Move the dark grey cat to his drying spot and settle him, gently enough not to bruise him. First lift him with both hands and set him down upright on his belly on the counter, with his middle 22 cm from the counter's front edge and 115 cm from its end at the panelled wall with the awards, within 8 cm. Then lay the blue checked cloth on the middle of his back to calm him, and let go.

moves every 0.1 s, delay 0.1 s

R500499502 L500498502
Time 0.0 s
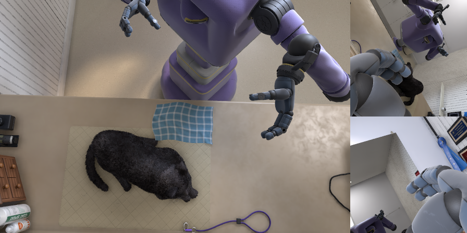C577 R477692362545505411421456458083t517489604i526592607m507592607e451762447 L554662286412493452459457581083t517511604i526408607m507408607e632709321

Lt509494502i500497499m500497499
Lt536472499i500489497m500489497
Lt551446486i500473488m500473488
Lt540426469i500472486m500472486
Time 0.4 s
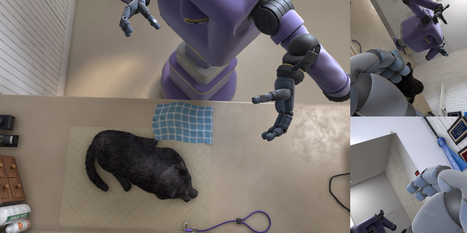C577 R477692362545505411421456458083t517489604i526592607m507592607e451762447 L554662286412494452459457580081t538498606i526402605m507402605e632709321

Lt503424459i500477485m500477485
Lt484447469
Li500492492m500492492
Lt493492495i500495494m500495494
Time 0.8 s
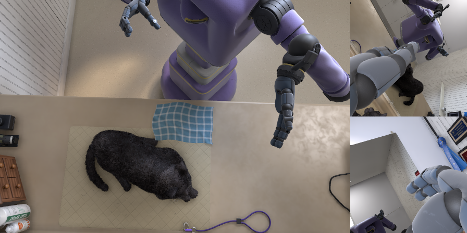C577 R477692362545505411421456458083t517489604i526592607m507592607e451762447 L554662286412494452459457581028t559418567i526375589m507375589e632709321

Lt495497499
Rt509506502i500503499m500503499
Rt536528499i500511497m500511497
Rt551554486i500527488m500527488 Li500500501m500500501
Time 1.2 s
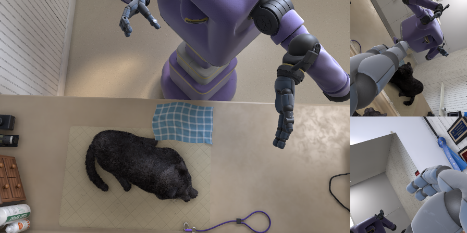C577 R477692362545505411421456458083t521492605i526593606m507593606e451762447 L554662286412494452459457580027t552412564i526371584m507371584e632709321

Rt540574469i500528486m500528486 Li500500501m500500501
Rt504576459i500523485m500523485 Lt500499499
Rt484553469
Ri500508492m500508492 Li500500499m500500499
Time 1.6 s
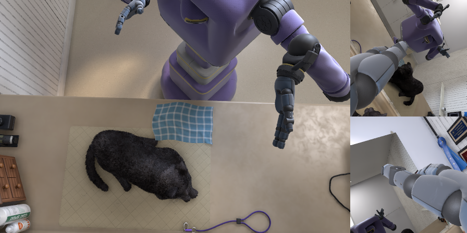C577 R477692362545505411421456458036t568571573i526623591m507623591e451762447 L554662286412494452459457580026t552412563i526371585m507371585e632709321

Rt491508495i500505494m500505494 Lt500501500
Rt495503499 Lt500500501
R499504498500498502500 L499498497500502499500t499500500
R497512493500495505500 L496497488500505498500
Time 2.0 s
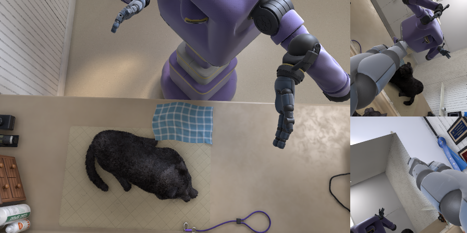C577 R477692362545505411421456458027t553587564i526629585m507629585e451762447 L554661286412494453460457581026t552412563i526371584m507371584e632709321

R494519488500491508500i500500501m500500501 L493496479501509496500i500500501m500500501
R493524484501489510500i500500501m500500501 L491495472501511495500
R493525483503488512500t499501499 L489496469501512496500
R495524483504488512500 L489498470501512496500
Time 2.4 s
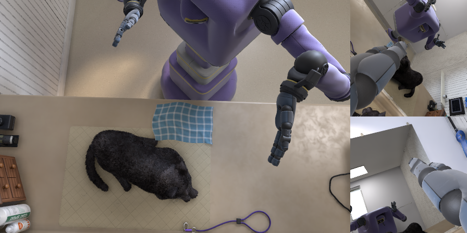C577 R475702356556513418434447447026t552588564i526630585m507630585e444760455 L550660275406500465469458585026t551412563i526370585m507370585e632708321

R496521484505489512500i500500499m500500499 L488499472501511496500
R497518485507490512500 L488500474500510497500i500500499m500500499
R498514486508491513500 L488502475500509498500
R500512487509492513500e474445492 L487504476500508499500
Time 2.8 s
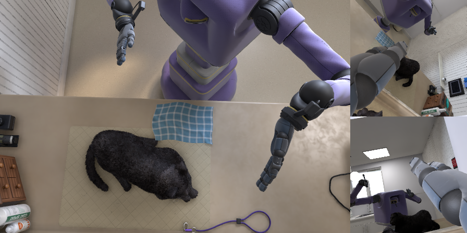C577 R474712348564532430455442432025t551588563i526629585m507629585e431745457 L545661262402505482481458589026t551412563i526371585m507371585e632700321

R501509489510493512500e478442491 L487505479500507500500
R502507490511493512500i500500501m500500501e485442487 L487506481500506500500
R504504491512494512500e490441487 L487507483500505501500i500500501m500500501
R505501492512495512500e496438485 L487507485499504501500
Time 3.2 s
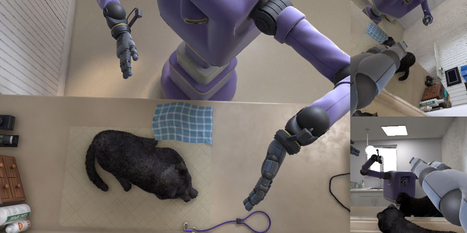C577 R475717343563553444474447420026t551588563i526630585m507630585e422722453 L539664252400505492490458590026t551412563i526370584m507370584e630691321

R506500493512496512500e502437484 L487509486499503502500
R507498494513497512500e509440481 L487509488499503502500
R508496495513497512500i500500499m500500499e514443482 L487510489499502502500e492494497
R508495496513498512500e517452483 L487509491499502503500i500500499m500500499
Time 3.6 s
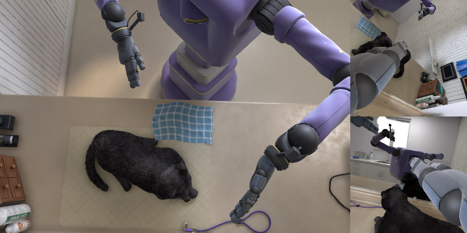C577 R477718339554573459487460409025t551588563i526629585m507629585e422696446 L533668246400503497496460591026t551412563i526370585m507370585e626685320

R508494497513498512500e518463483 L488511492500501503500
R510494497513498512500 L487512493500501503500
R511491497513499511500 L487511494499501503500
R511491498514500511500i500500501m500500501 L487512495499500504500
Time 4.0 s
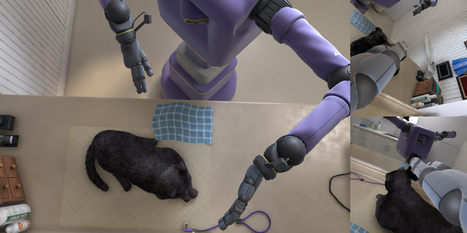C577 R480717337540589477495477403025t551588563i526629584m507629584e430679439 L527674241400498499500460592026t551412563i526371584m507371584e621684317

R511490499514500511500 L488511496499499504500
R511489500513499511500 L489512497499499504500i500500501m500500501
R511488500513500511500 L488512498499499504500
R511488499513500511500 L487512499499499505500
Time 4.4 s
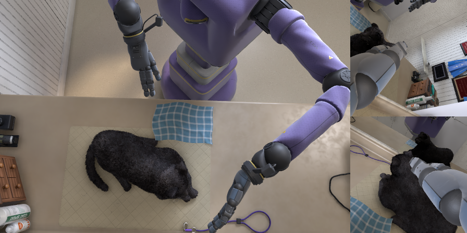C577 R484713337525597497498497400026t551588563i526630585m507630585e439671431 L521680238400492498502462592026t551412563i526370585m507370585e618684315

R511488500513500511500i500500499m500500499 L488513499499499505500
R512487500513501512500 L488514499499498505500i500500499m500500499
R511488501512501511500 L490511501498498504500
R509490502510500508500e523502482 L492509502499499503500
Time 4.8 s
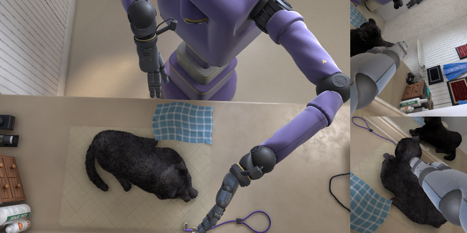C577 R489708336508598516496517401025t551588563i526629585m507629585e452665422 L516686236401485497502464593026t551412563i526370585m507370585e613685313

R505493503506500505500e513506487 L494505502500499502500
Re505505493 L497501503
R500498502i500500501m500500501 Li500500501m500500501
R500498502500500500500
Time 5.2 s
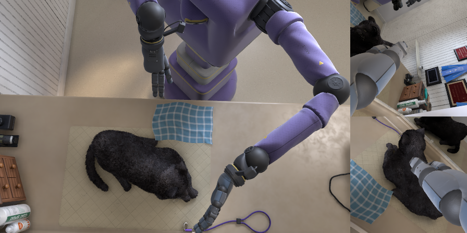C577 R490706336502597524494524403026t551588563i526630584m507630584e458665417 L514688236402482496502464593026t551412563i526370584m507370584e611685312

hold
hold
Li500500499m500500499
Ri500500499m500500499 Li500499499m500499499
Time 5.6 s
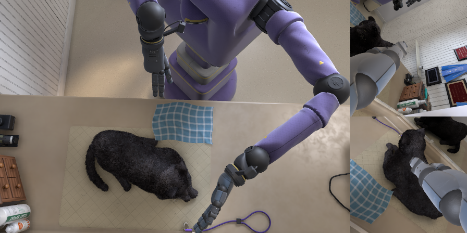C577 R490706336502597524494524403026t551588563i526630585m507630585e458666417 L514688236402482496502464593026t551412563i526370585m507370585e611685312

R500498503 Li500500499m500500499
hold
R500498503
hold
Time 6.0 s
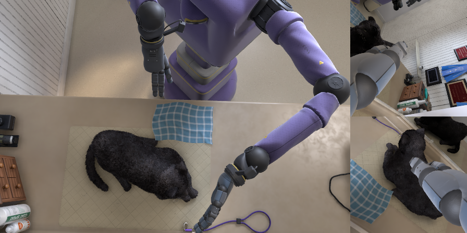C577 R490706337502597524494524403025t551588563i526629584m507629584e458665417 L514688236402482496502464593026t551412563i526370584m507370584e611685312

hold
R500499502i500500501m500500501 Li500500501m500500501
R500501502 L500500503
R500505502e496514495 L499504502e498509498
R499509502e494524493 L499508502e498513498
R499514501i500500499m500500499e494528493 L500512502e499515498
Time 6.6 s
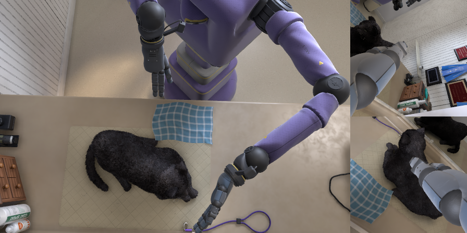C577 R490707337502597524494524403026t551588563i526630585m507630585e457667417 L514690236402482496502464593026t551412563i526370585m507370585e611686311

R500516501e495528493 L500515503i500500499m500500499e499516499
R500519502e494530493 L500519503e498518498
R500524503e493533493 L500523503e498521497
R499524502e494532493 L499523503e498521497
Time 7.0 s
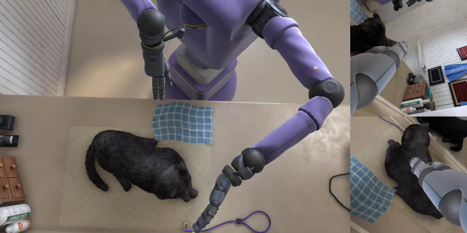C577 R490715337502597524494524403026t551588563i526630584m507630584e454680414 L514698236402483496502464593026t551412563i526370585m507370585e611693311

R499522502i500500501m500500501e495530493 L499521502e498521498
R500520502e495529493 L500520503e499520498
R501519502e496526494 L500518503i500500501m500500501e499518498
R501517502e497523494 L500515503e498517498
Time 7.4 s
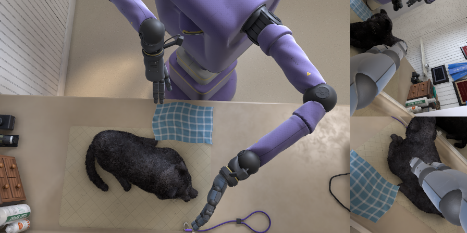C577 R490726336502597524494524403026t551588563i526630585m507630585e451693412 L513709236402483496502464593026t551412563i526370584m507370584e611702310

R500518502i500500499m500500499e497525494 L500517503e498518498
R499519501i500501499m500501499e496527493 L500519503e499519498
R500520501i500500499m500500499e496526493 L499519503e499519498
R500518502e496524494 L500517503i500499499m500499499e499518498
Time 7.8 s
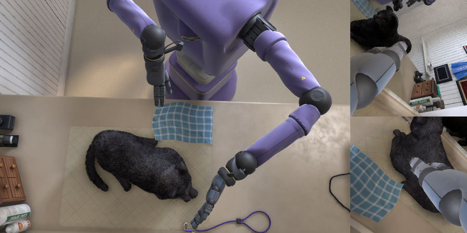C577 R490733336502597524494524403026t551588563i526630585m507630585e449704410 L513716236402483496502464593026t551412563i526370585m507370585e611710310

R500517502e496524494 L500517503e499518498
R500517502e496524494 L500517503e498517498
R500520502501500500500e496526493 L500519502i500501500m500501500e498519498
R500520502i500500501m500500501e495527493 L500519502i500501500m500501500e499521498
